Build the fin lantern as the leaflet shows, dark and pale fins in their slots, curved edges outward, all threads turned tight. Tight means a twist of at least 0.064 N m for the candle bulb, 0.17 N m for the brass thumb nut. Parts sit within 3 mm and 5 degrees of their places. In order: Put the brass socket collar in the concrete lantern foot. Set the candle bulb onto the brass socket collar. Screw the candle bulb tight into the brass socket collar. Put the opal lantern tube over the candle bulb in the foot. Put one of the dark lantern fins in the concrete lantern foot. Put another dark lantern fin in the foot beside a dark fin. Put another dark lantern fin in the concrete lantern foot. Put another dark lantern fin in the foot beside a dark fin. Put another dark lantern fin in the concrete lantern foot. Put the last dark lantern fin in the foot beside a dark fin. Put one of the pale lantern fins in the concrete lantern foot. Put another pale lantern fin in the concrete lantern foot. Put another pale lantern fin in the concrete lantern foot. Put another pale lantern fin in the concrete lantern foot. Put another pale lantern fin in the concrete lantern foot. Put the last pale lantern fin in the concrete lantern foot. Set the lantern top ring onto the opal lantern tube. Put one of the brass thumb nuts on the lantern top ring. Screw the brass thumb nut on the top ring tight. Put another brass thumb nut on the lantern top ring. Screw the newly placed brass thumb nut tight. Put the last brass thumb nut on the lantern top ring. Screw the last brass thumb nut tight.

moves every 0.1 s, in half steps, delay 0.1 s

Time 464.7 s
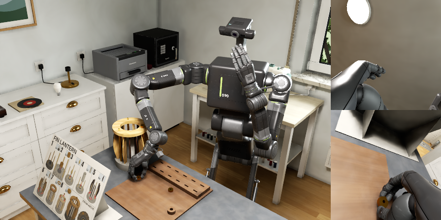C527 R463754581500600500404500472016t516531624i523564625m506562626r490540562l480539556e463662649 L578610608466447578521576561096t515512623i521394624m504394625r487393622l472396602e621727600

R503476501r500500497l500500498
hold
Rr500501498l500501498
hold
hold
R504466505500488500500t500513496r499501499l500501499
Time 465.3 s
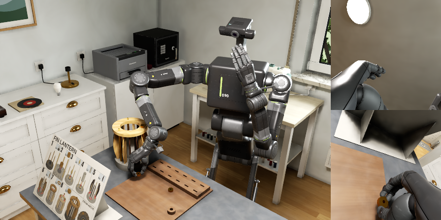C527 R463750581500600500404500472016t515531624i523564625m506562625r491541558l479540552e463660650 L578610608466447578521576561096t515512623i521394624m504394625r487393622l472396602e621727600

R501432510500472500500e484460546 Le498500501
R498402518500446500500e472460592
R496394527500424500500r500501499l500501499e472470626
R494388532500412500500e480476638
R493390530500412500500e491480628
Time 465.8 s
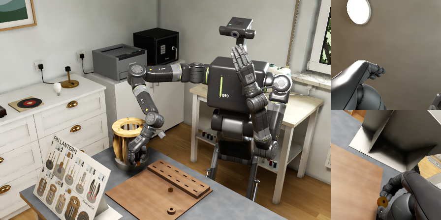C527 R463733584500600501419500442016t515531624i523564625m506562625r490541557l478541551e458653667 L578610608466448578521576561096t515512623i521394624m504394625r487393622l472396602e621727600

R495400527499418498500e500490606
R495406523499422498500e505494583
R495412523500426500500
R494414525500426500500
R493418530500426500500
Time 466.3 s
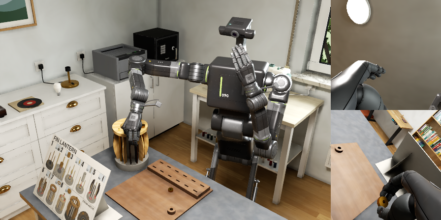C527 R461709591500600500476500403016t515531624i523564625m506562625r490542556l478542551e457650692 L578610608466448578521576561096t515512623i521394624m504394625r487393622l472396602e621727600

R490428539499424498500
R486444558501418497500
R481458574502414499500
R476476591502410499500
R473490605502408499500
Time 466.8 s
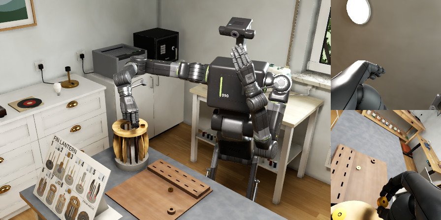C527 R457693604499600500544500410016t515531624i523564625m506562625r490542556l478542551e459652699 L578610608466448578521576561096t515512623i521394624m504394625r487393622l472396602e621727600

R471494612504404499500
R471492612504404499500
R471488607504408499500
R476488595504418499500e501492496
R484506565504444499500
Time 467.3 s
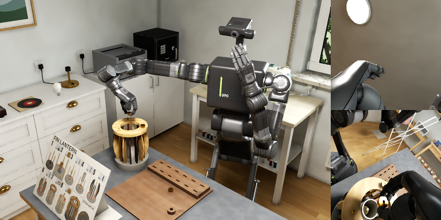C527 R449690631499600498595500470016t515531624i523564625m506562625r490542556l478542551e459654702 L578610608466448578521576561096t515512623i521394624m504394625r487393622l472396602e621727600

R493522534504470499500
R500522513
R501508502
R502500499503500501500
hold
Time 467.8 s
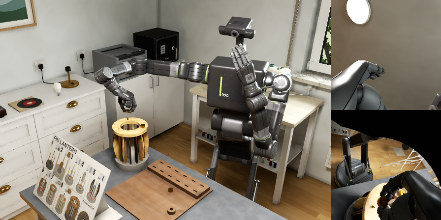C527 R447694640500600499600500496016t515531624i523564625m506562625r490542556l478542551e459653702 L578610608466448578521576561096t515512623i521394624m504394625r487393622l472396602e621727601

hold
hold
hold
R503498497
hold
hold
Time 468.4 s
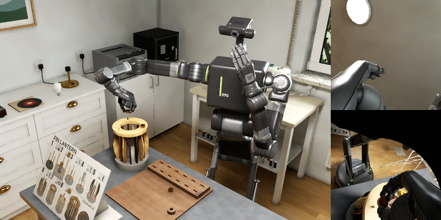C527 R447694640500600500600500496016t515531624i523564625m506562625r490542556l478542551e459653701 L578610608466448578521576561096t515512623i521394624m504394625r487393622l472396602e621727601

hold
R501514502
R499528503
R499534503
R500528500
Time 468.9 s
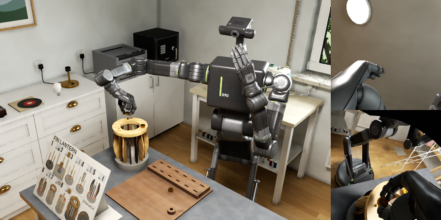C527 R446698640500600500600500496016t515531624i523564625m506562625r490542556l478542551e459654702 L578610608466448578521576561096t515512623i521394624m504394625r487393622l472396602e621727601

R502518499
R502512499
hold
hold
hold
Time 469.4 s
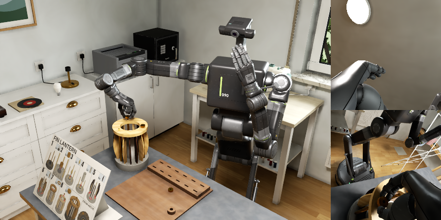C527 R446702640500600500600500496016t515531624i523564625m506562625r490542556l478542551e459654702 L578610608466448578521576561096t515512623i521394624m504394625r487393622l472396602e621727601

R502502499
R502506499
hold
hold
hold
R502500499500530500500
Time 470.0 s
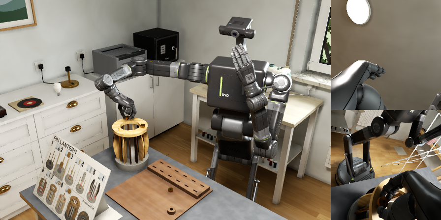C527 R446703640500600500600500496016t515531624i523564625m506562626r490542556l478542551e459655702 L578610608466448578521576561096t515512623i521394624m504394625r487393622l472396602e621727601

R502500499500566500500
R503500501501598502500e529534579
R503500501501614502500e541548594
R503500501498622501500
R503500501498624501500e558554594
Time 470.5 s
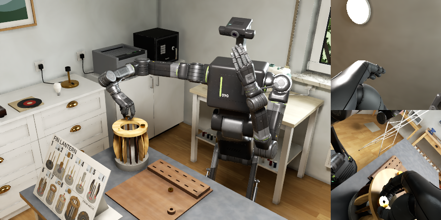C527 R446703640499600501581501441016t514531624i523563625m507562625r490542556l478542551e464661715 L578610608466448578521576561096t515512623i521394624m504394625r487393622l472396602e621728600

R503500501498622501500
R504500499498618501500e552534565
R504500499500612500500
R504500499500606500500e529508535
R504500499500602500500
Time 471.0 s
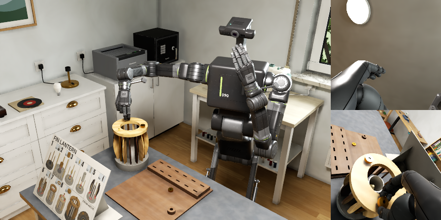C527 R447703640500600501482501402016t514531624i523563625m507562625r490542556l478542551e477669735 L578610608466448578521576561096t515512623i521394624m504394625r487393622l472396602e621727600

R504500499501602502500e497500499
R503500497501600502500
R503500497501606502500e463484460
R503500497500610500500t503513497r500501500
R503500497500606500500
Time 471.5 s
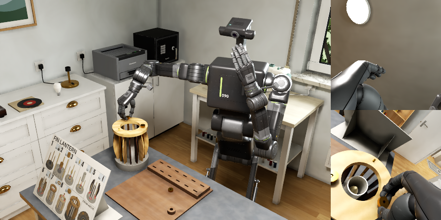C527 R447703640500600500412500453016t514531624i523563625m507562625r490542556l478542551e471666728 L578610608466448578521577561096t515512623i521394624m504394625r487393622l472396602e621728599

R503500497501594502500t503512497i500494498
R503498497503566501500t501506498i500497499m500496498
R503498497503532501500t499500500i499500500m500501500r500499500
Rt499499500i499501500
R502500499500502500500t500499500i500502500m500502500
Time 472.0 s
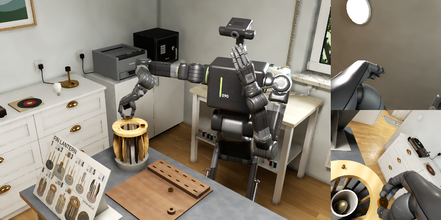C527 R447703640500600500400500508018t514530624i524563625m507563625r490543556l478542551e464661716 L578610608466448578521576561096t515512623i521394624m504394625r487393622l472396602e621728600

R502500499t500498500i500503500m500502500
Rt500497500i500504500m500503500
Rt501495500i500505500m500506500r500498502l500499501
Ri500503500r500499506l501498505
Rt501497500l500498504
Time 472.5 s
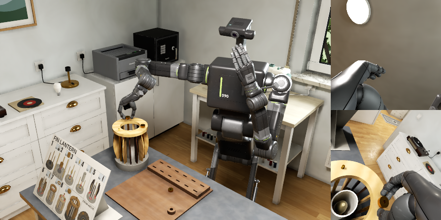C527 R447703640500600500400500509028t514526624i523569625m507568626r490541557l478541551e464660716 L578610608466448578521576561096t515512623i521394624m504394625r487393622l472396602e621728600

Rr500500504l501498504
R501498497500480500500r500500502l500499504
R501498496500450500500r500500502
R501498497500418500500r500500502e544536572
R503498501500396500500r500500502l500500502e556534584
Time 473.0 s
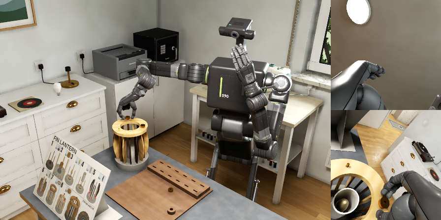C527 R447703639500600500400500494031t515524624i523570625m507571626r490540563l479539558e466662720 L578610608466448578521576561096t515512623i521394624m504394625r487393622l472396602e621728600

R504498501500388500500r500500502e556508578
R503498501500394500500e547472562 Le501500497
R502496499498400501500
R501498497498406501500
R499494496497406499500
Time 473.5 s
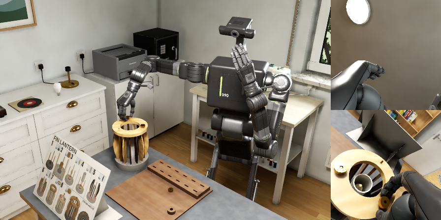C527 R447703640500600502450501413031t515524624i523570625m507571626r490540565l478539560e477662736 L578610608466448578521576561096t515512623i521394624m504394625r487393622l472396602e621727600

R499496498497406499500
R499498498497400499500
R501500497500398500500
R501498497500390500500
R501498497500380500500
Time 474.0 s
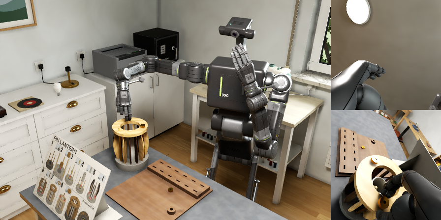C527 R447703640500600501524501403031t515524624i523570625m507571626r490540566l478539560e473661730 L578610608466448578521576561096t515512623i521394624m504394625r487393622l472396602e621727600

R501498497500374500500
R501498497500374500500
R501498497502388499500
R502498499502406499500t500502500m500498500
R503500501503442501500t500505500i500496500m500494500
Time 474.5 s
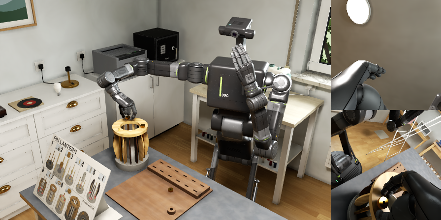C527 R446703640500600499596500472031t515524624i523570625m507571626r490540566l478539560e461657708 L578610608466448578521576561096t515512623i521394624m504394625r487393622l472396602e621727600

R503498501503474501500
Rt500505500m500494500
Rt500504500i500496500m500494500
Rt501500500i500496500m500494500
Rt501499500m500499500
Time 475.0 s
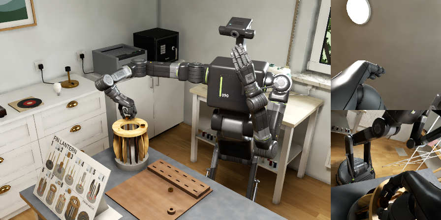C527 R446703640500600500600500498021t514529625i523565625m507564626r490540566l478539560e459657702 L578610608466448578521576561096t515512623i521394624m504394625r487393622l472396602e621727600

Ri500496500
Rt500504499i501500500m500497499
Rt501510498i500498499m499494498r500500499l501500499
R502500499500502500500t501512497i499497499m499492497r500500497l501500497
R502498499500526500500
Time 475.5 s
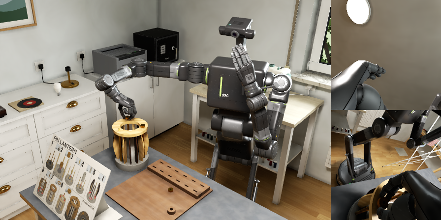C527 R447703640500600500600500498018t515529624i524563625m506562626r490540565l479539559e459657702 L578610608466448578521576561096t515512623i521394624m504394625r487393622l472396602e621727600

R502498499500558500500i499496498r500500497
R503498501498590501500i499495499r500500497l501501497
R504498501499610503500t501511497e536518593 Le498500501
R504498501500622500500t501512497i499494499r500500497
R504498499498624501500t501514496m500492497r499500497l500500498
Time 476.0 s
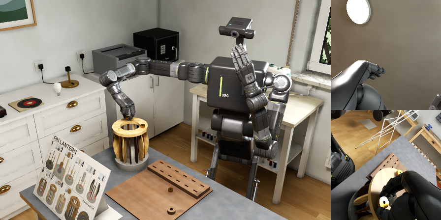C527 R447703640499600501577501436017t515530624i523562625m506561626r491540560l480540555e463658715 L578610608466448578521576561096t515512623i521394624m504394625r487393622l472396602e621727600

R504498499498618501500l500500498
R504498499498612501500t502514496i499494498r500501498l500500498
R504498499498606501500r500501498l500501498e541502551
R503498497500598500500
R503498497500594500500e517496519
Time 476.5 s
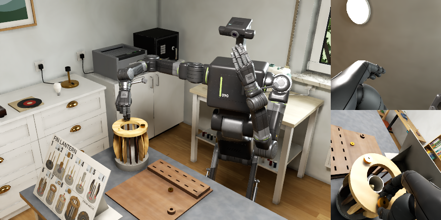C527 R447703640500600501481501402016t513530624i523562625m506561626r490541557l479541552e477661735 L578610608466448578521576561096t515512623i521394624m504394625r487393622l472396602e621728600

R503498497501592502500t503514496r500502499l500501499 Le499498504
R503498497501592502500e492502490 Le498496507
R503498497501594502500
R503498497501602502500
R503498497501608502500
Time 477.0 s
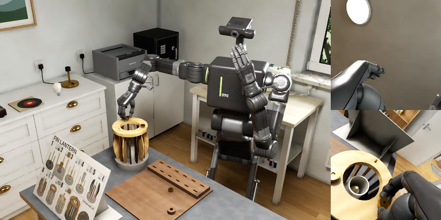C527 R447703640501600500420500440016t514530624i523562625m506562626r490543556l478542551e475660734 L578610608466448578521576561096t515512623i521394624m504394625r487393622l472396602e621727600

R501498496501604502500
R501498496503592501500
R501496497503560501500
R501496497503526501500
hold
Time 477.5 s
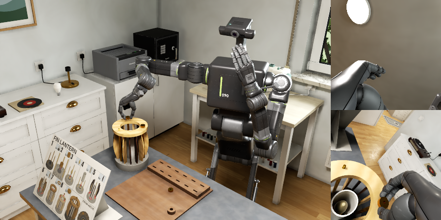C527 R447703640500600500400500508016t514530624i523562625m506561626r490543556l478542551e464658717 L578610608466448578521576561096t515512623i521394624m504394625r487393622l472396602e621727600

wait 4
R501496496
hold
hold
Rt502508498i500496499m500495498
Rt500501500i500499500m500499500
Rt500499500i500501500m500501500
Rt500499500i500502500m500502500
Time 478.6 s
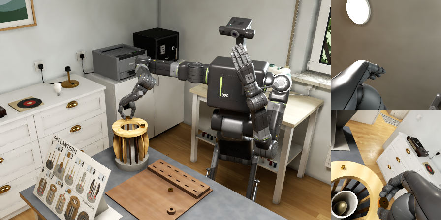C527 R446703640500600500400500509018t514529624i523562625m506562626r490543556l478542551e464658716 L578610608466448578521576561096t515512623i521394624m504394625r487393622l472396602e621727600

R502498495t500499500i500503500m500502500
Rt500498500i500503500m500503500
Rt501494500i500506500m500508499r500499502l500499501
Rt501495500m500509499r500499504l500499503
Rt501498500m500505499r500497505l501498506
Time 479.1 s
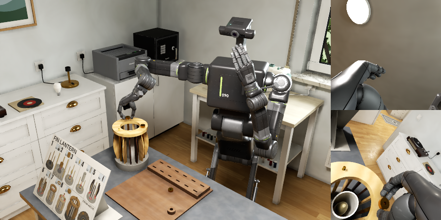C527 R446703639500600500400500509029t514524624i523568625m506568626r490542557l478541551e464658715 L578610608466448578521576561096t515512623i521394624m504394625r487393622l472396602e621727600

Rt501500500m500501500r500498506l500500504
R502498499500488500500m500498500r499500504l500499502
R502498499500460500500r500500504l500500502
R502498499499428498500r500500502e537512570
R504498501499402498500r500500502 Le500500500
